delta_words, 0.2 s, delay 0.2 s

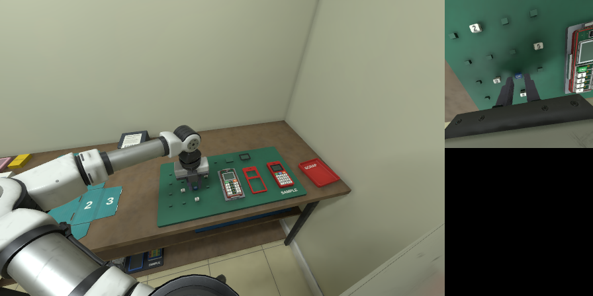R -103 524 386, 0 100 -1, 97 0 23, 23. Base. Camera 568, 0 66 76, 100 0 0

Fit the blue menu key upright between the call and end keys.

R right 1 down 7 tipaway 0 B500500500
